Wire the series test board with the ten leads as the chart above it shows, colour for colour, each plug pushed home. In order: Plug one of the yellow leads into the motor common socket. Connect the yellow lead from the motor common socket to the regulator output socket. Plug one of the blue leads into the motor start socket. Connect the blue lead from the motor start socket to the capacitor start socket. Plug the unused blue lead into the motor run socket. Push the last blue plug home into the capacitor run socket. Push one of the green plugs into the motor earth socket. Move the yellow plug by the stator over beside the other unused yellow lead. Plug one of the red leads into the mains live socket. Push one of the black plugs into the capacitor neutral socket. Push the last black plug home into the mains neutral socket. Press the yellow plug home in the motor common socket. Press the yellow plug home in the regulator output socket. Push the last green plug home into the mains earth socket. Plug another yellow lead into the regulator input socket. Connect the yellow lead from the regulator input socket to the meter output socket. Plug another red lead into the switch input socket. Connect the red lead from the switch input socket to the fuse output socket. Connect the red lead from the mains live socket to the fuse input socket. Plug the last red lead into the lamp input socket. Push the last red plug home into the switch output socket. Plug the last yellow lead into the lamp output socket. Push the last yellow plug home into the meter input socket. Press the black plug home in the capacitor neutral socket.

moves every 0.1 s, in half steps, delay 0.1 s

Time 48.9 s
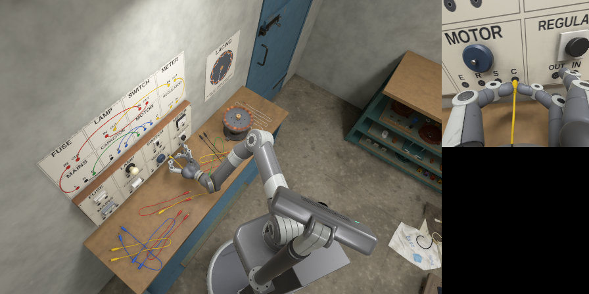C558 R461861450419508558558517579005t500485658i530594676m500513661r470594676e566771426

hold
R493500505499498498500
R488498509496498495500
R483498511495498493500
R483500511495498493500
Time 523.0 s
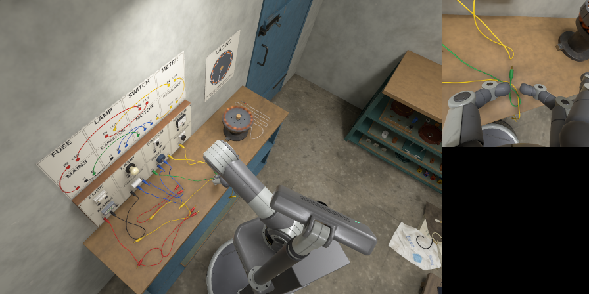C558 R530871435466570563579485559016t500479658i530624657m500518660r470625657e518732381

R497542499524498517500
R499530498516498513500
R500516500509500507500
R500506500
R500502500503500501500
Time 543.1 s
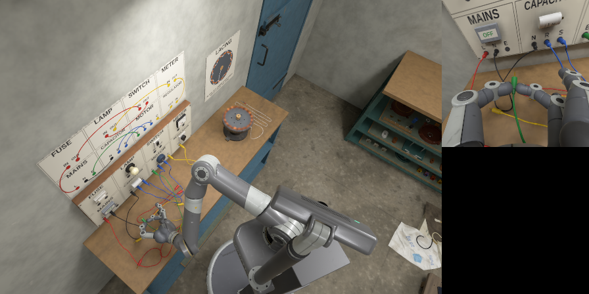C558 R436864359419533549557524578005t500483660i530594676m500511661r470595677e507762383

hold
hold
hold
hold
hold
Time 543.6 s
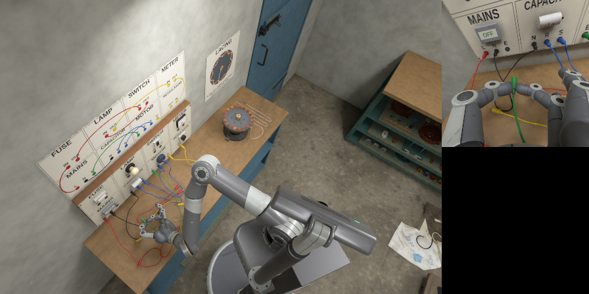C558 R436864359419533549557524578005t500483660i530594676m500511661r470595677e507762383

hold
hold
hold
hold
hold
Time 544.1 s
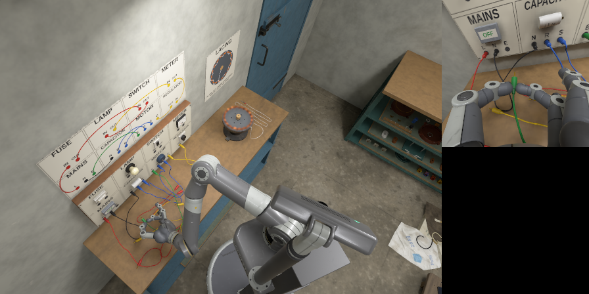C558 R436864359419533549557524578005t500483660i530594676m500511661r470595677e507762383

hold
hold
hold
hold
R496496500494498502500
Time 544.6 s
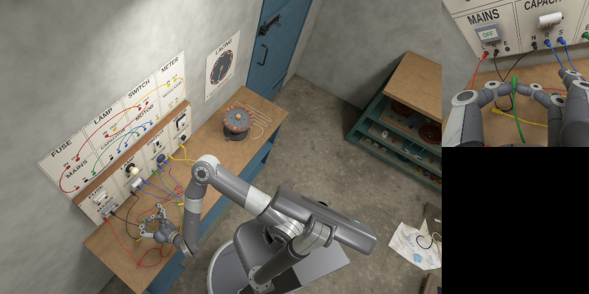C558 R436864359419533549557524578005t500483660i530594676m500511661r470595677e507762383

R491490499491498504500
R485480500483498505500
R478474498475496508500
R467478504473496508500t500510494
R457484510473496508500t500512493m500482489
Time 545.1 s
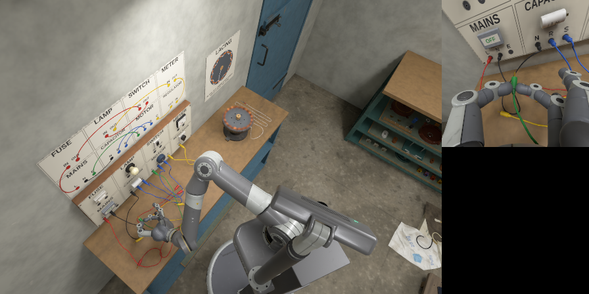C558 R432860359417535543555536575005t500483660i530594676m500511661r470595677e510757386

R445498519479496506500t500513492m500480487
R440510528484496504500t500515491m500478485
R442516533490496502500t500516489m500476483
R447514534494498500500t500518488m500474481
R454512531
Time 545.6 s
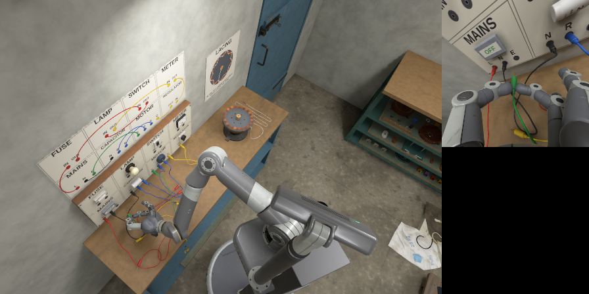C558 R417860364414538534550552569005t500483660i530594676m500511661r470595677e513757390

R463508527
R476506520
R485504512
Rt500515490i500499501m500478485r500499500
R499498503t500512492i500496502m500483489r500497501
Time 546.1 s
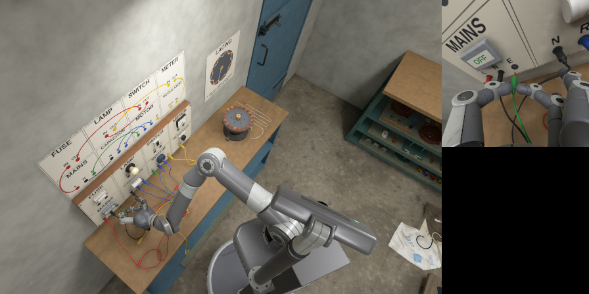C558 R408862370414538534550553568005t500483660i530594676m500511661r470595677e512759390

Rt500510494i500497502m500486492
Ri500499500r500499500
R500500500i500502499r500501499
hold
hold
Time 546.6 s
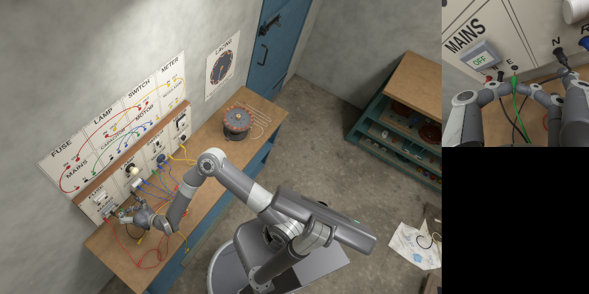C558 R408862371414539534550553568005t500483660i530592677m500511661r470592677e513758390

R500500500
hold
hold
hold
hold
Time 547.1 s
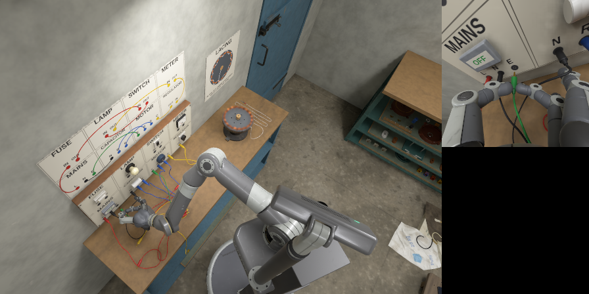C558 R408862371414539534550553568005t500483660i530593677m500511662r470593677e512759390

hold
hold
hold
hold
hold
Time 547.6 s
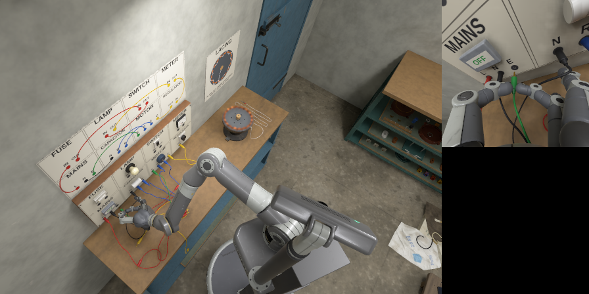C558 R408862371414539534550553568005t500483660i530593677m500511662r470593677e512759390

hold
hold
R495498504
R492498507501500502500
R492498507
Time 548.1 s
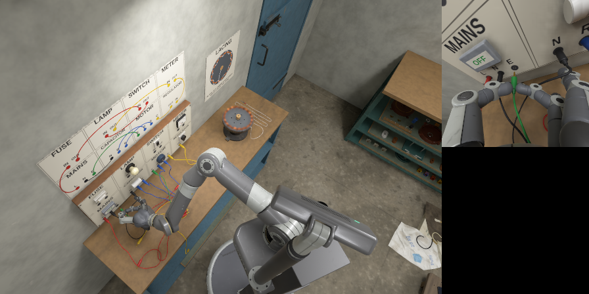C558 R408862371414539534550553568005t500483660i530593677m500511662r470593677e512759390

R494500507e495498493
R492500507
R491500506
R495500504504504505500
R498498501510512515500
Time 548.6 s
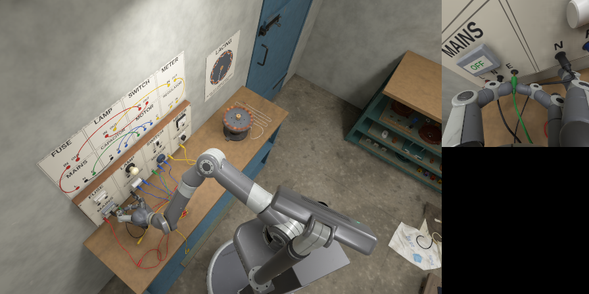C558 R405862373414538534550553568005t500483660i530593677m500511662r470593677e512759389

R497498499515516522500
R497498499518518523500t500512493i500501500m500483490r500501500
R498496501518520523500t500513492m500481488
R498498501518520525500t500515491m500478486
R498500501514514520500t500516490m500476484
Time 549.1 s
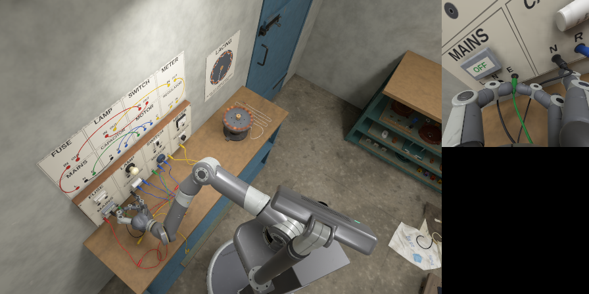C558 R405861373415517550550553568005t500483660i530594676m500511661r470594676e507774386

Rt500517489m500474482
Rt500518488m500473481
R499498503501502502500
hold
hold
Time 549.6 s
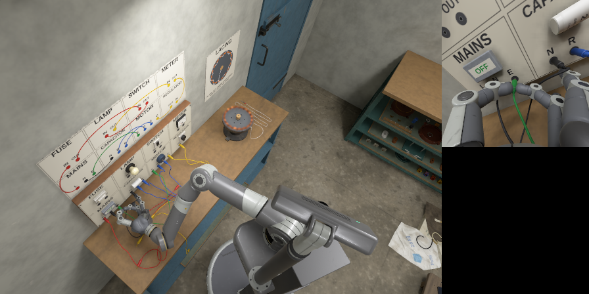C558 R405861373417506556550553568004t500483660i530594676m500511662r470594676e506783384

R499498503
R496498506500498500500
R490498508499496496500
R485498512496496495500
R484498513496496495500
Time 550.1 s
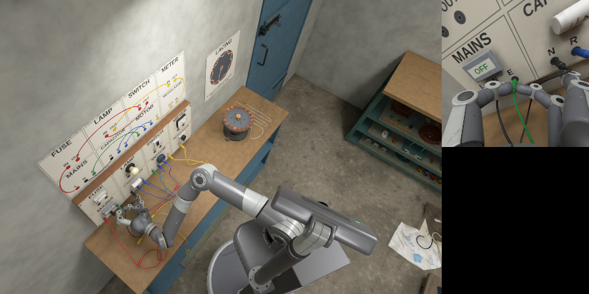C558 R404861374416508554550553569004t500483660i530594676m500511661r470594676e506782384

R482498515496496495500
R478498520496496495500
R478498520
R481498516499500498500
hold
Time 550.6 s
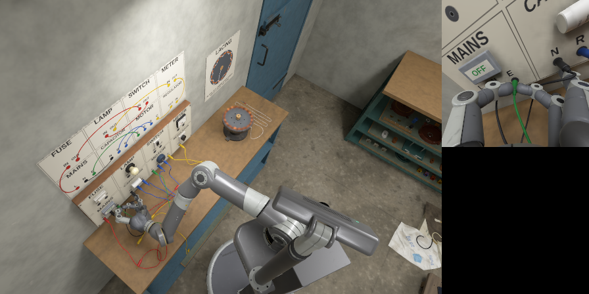C558 R403861375415513551550553569005t500484658i530594676m500512661r470594676e506777385

hold
R491498506t500517490
R498500501t500512493i500508496m500479487r500508496
R498500501t500504497i500519489m500493494r500517491
R500500500t500497499i500522486m500504498r500527483
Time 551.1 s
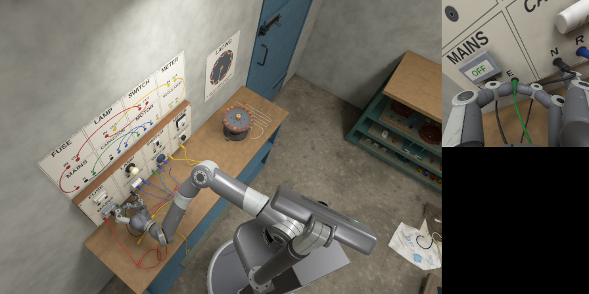C558 R403861375415513551550553569005t500484658i530599674m500512662r470599674e507777385

R509502494t500496499i500519487m500505498r500522484
R518504486497498499500t500496500i500512491m500506499r500513490
R515504490i500508494m500503500r500504496
R506500498t500499500i500505496r500505495
Rr500504496
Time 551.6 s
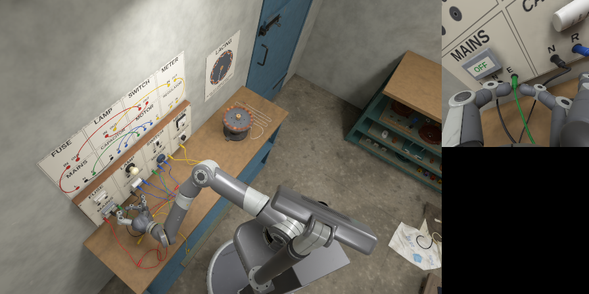C558 R406862373415514551550553568014t500481657i530623658m500518660r470622660e507777386

Rr500503497
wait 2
Rt500505501m500496501
hold
Rm500495500
Rt500504500m500495500
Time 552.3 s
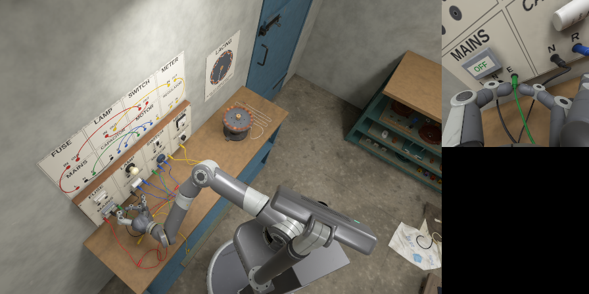C558 R406862373415514551550553568009t500483658i530625657m500515660r470620661e507777386

Rt500504500m500495500
Rt500504500m500495500
Rt500504500m500495500
Rt500502498i500499501m500495497
R497500503t500509494i500494505m500485491r500501499
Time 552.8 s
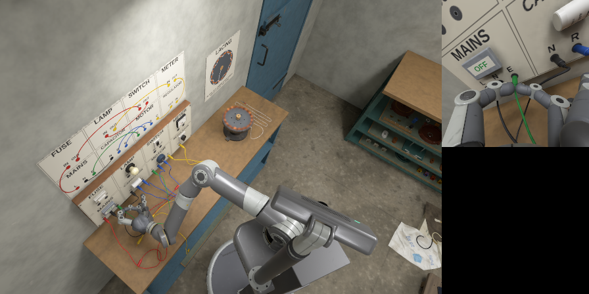C558 R406862373415514550550553568000t500487659i530625657m500510661r470620661e507777386

R490500508t500515490i500493506m500476484r500497502
R485500512t500517489i500492506m500474482r500494505
R481498516i500492506r500494505
R478498520i500492506r500496503
Ri500492505r500496503
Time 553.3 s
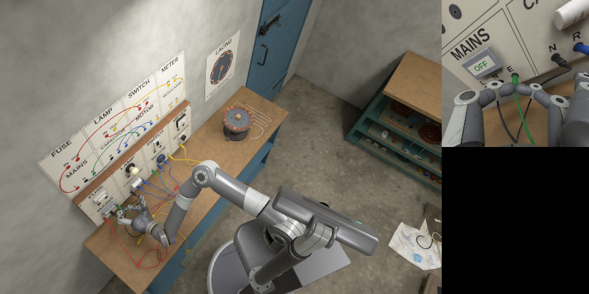C558 R405862373415515550549554569000t500487658i530615664m500511661r470613667e507777386

R479498519i500492505
Ri500492505
Ri500492505r500498501
Ri500492505
hold
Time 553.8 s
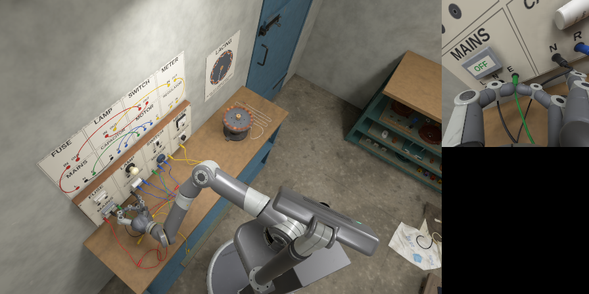C558 R405862373415515550549554569000t500487658i530603672m500511660r470608670e507777386

R484498515t500515490i500499500m500475484r500502499
R493498505t500507494i500510494m500486491r500508495e494494491
R498500501t500498499i500516490m500500498r500514489e494496491
R497500499t500494500i500516490m500507500e500504500
R500500500t500494500i500516489m500508500r500510492e500502500
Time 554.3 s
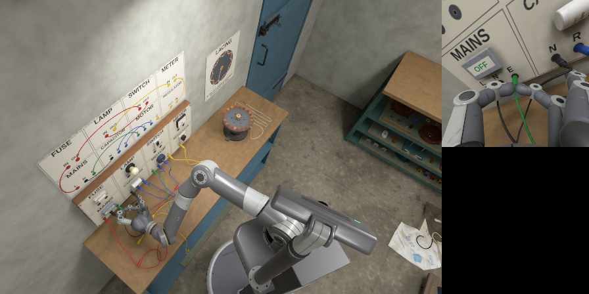C558 R405862373415514550550553568001t500486658i530607670m500510660r470614666e506776385

R503500503i500512490m500507501r500509492e500500500
R503498503m500502500e500498506
Ri500504496
Ri500503497
Ri500503497
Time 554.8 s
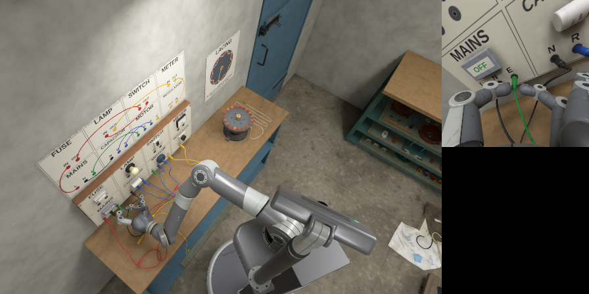C558 R405862373415514551550553568014t500481657i530620661m500517660r470622660e507776385

hold
R502500499i500503497
Rt500502500i500506495m500498500r500503497
Rt500505500m500495500
hold
Rt500504500m500495500r500503497
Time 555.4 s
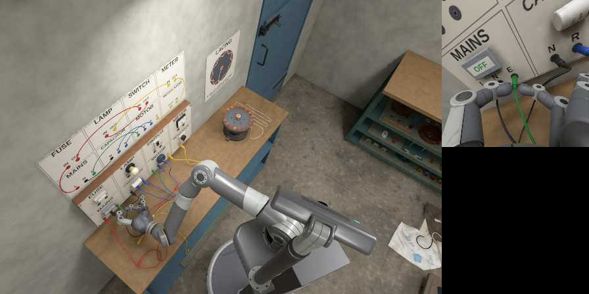C558 R405862373415514551550553568008t500483658i530623659m500514660r470622660e507776385

Rt500504500m500495500
Rm500495500
Rt500504500m500495500
Rt500501499m500497498
Rt500507495i500498502m500487492r500501499
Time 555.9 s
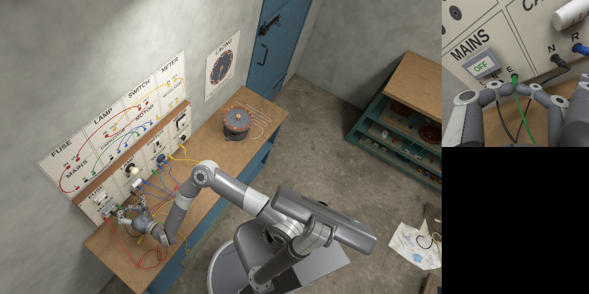C558 R406862373415514551550553568000t500486658i530624658m500510661r470621660e507776385

Rt500513491i500494505m500479485r500497502
Rt500516490i500490508m500475483r500494505
Rr500493505
Ri500492506r500495503
R493500505i500492505r500496503
R488500509t500516489i500492505m500474482r500493504
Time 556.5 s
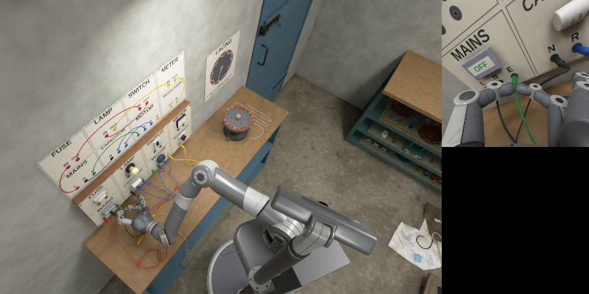C558 R406862373415514550550553568000t500487658i530614666m500510661r470611668e507776385

R484498515i500492505
R478498520i500492505r500496502
R478498520i500493504r500495503
Rr500494503
hold
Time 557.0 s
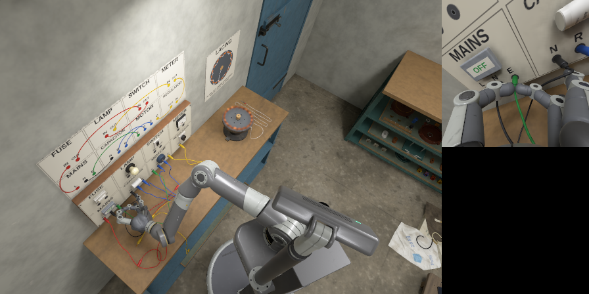C558 R404862373415515550549553569000t500487658i530601674m500510660r470604672e507776385

Ri500497501m500474483
Rr500497501
hold
Rt500516490i500497501r500498501
R485500512t500512492i500503498m500480487r500504498
R489500511t500503497i500516491m500493495r500517490
R493500509t500494500i500522487m500506499
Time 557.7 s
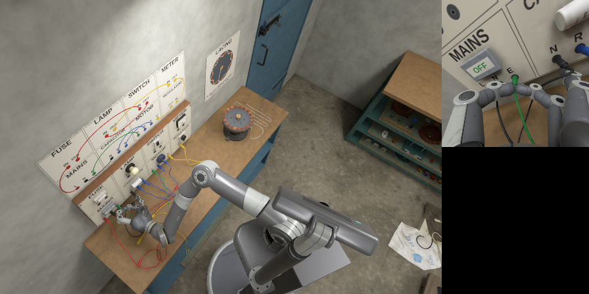C558 R404862373415515550549553569000t500486658i530598675m500510660r470598675e507776385

R498500505t500493501m500509501r500516490
R502500499t500492501i500515489m500511502r500514490
R507500495m500505501r500512491
R509498494t500498500
R510496494
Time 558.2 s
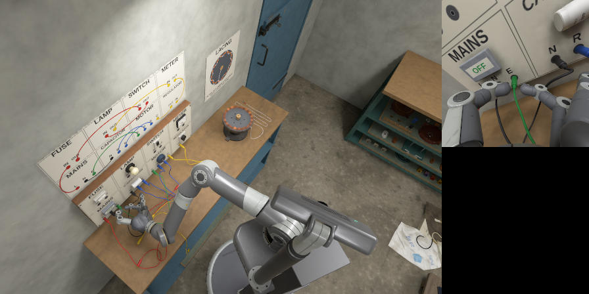C558 R405862374415514551550553568017t500479658i530624658m500519660r470623659e507776385

R518492486t500501500
R528488478
R538486470
R548488464
R557488458502500499500e505502507
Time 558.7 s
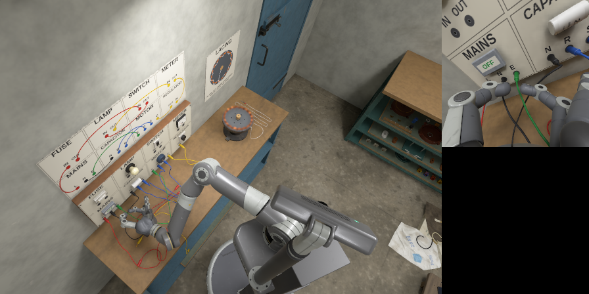C558 R412859368415515550550553568017t500479657i530625657m500519660r470624657e508775387

R562490454
R556490452502498495500
R549492455505496490500
R536488460508492482500
R524486463509490475500
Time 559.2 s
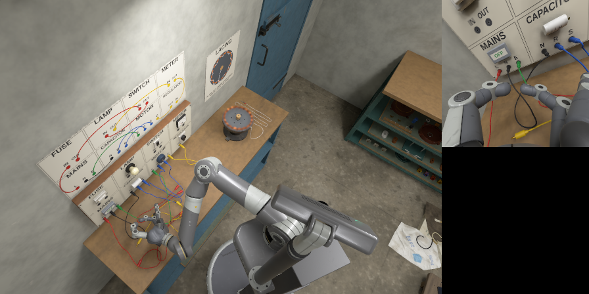C558 R428857355415519548551548571017t500479657i530625657m500519660r470624657e510775390

R518484465511488472500
R517484466512486470500
R515484466512486470500
R515484468512488470500
R515484468509488468500
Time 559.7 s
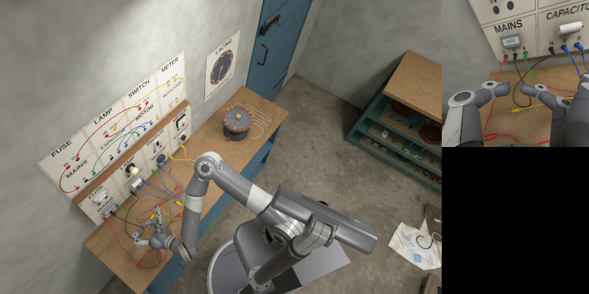C558 R433853346417537541552525582017t500479657i530625657m500519660r470625657e509759386

R515484466509488468500
R515486468511488472500
R512486471509488475500
R507490480507490480500
R506494487503494486500
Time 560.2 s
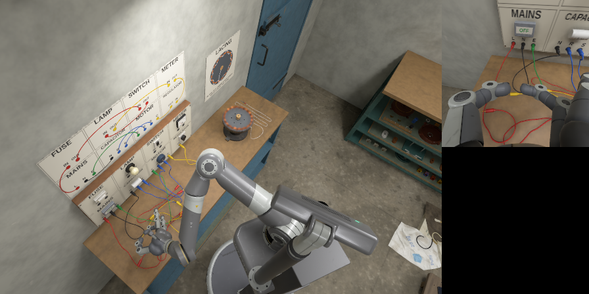C558 R437849337424554536545503589017t500479657i530625657m500519660r470625657e511744380

R504496494
hold
R500500500
hold
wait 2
Re499480477
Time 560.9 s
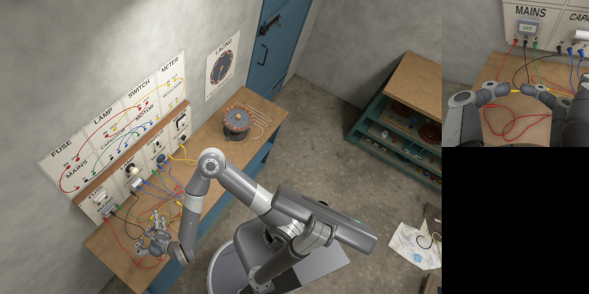C558 R437848336426557536544501590017t500479657i530625657m500519660r470625657e512741379

Re497458454
R501498497502500499500e497452443
Re496454441
R501500502e498456441
Re501460442
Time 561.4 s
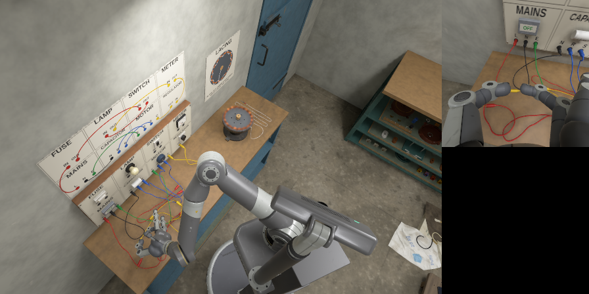C558 R438849336426557536544500590017t500479657i530625657m500519660r470625657e511731368

Re503464441
Re503466441
Re503470441
Re505474442
Re506476444
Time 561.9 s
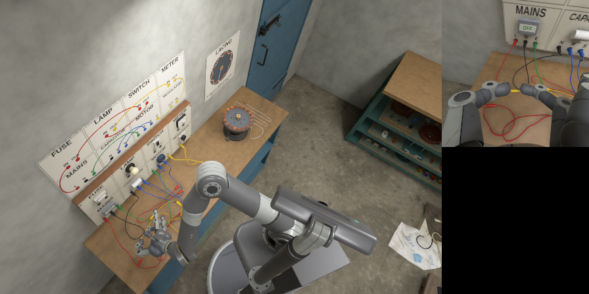C558 R437849336426557536544500590017t500479657i530625657m500519660r470625657e511722351

Re506478444
Re506482444
Re506484444
Re505488459
R500498500
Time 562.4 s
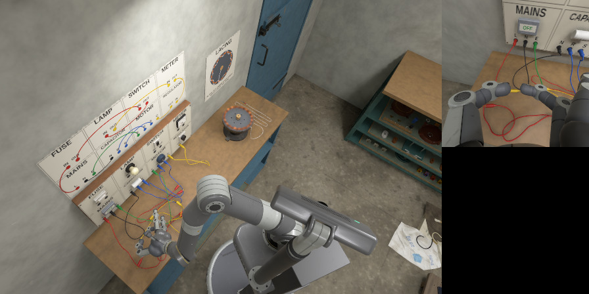C558 R438849336426557536544500590017t500479657i530625657m500519660r470625657e513717336

hold
hold
hold
R510502509
R523506521502502499500
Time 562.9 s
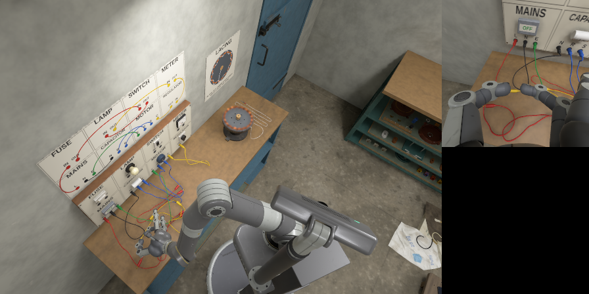C558 R438849336426557536544500590017t500479657i530625657m500519660r470625657e513716334

R541508538502506499500
R555512553504508500500
R566516564506508500500
R572518568505508496500
R573516570503510490500
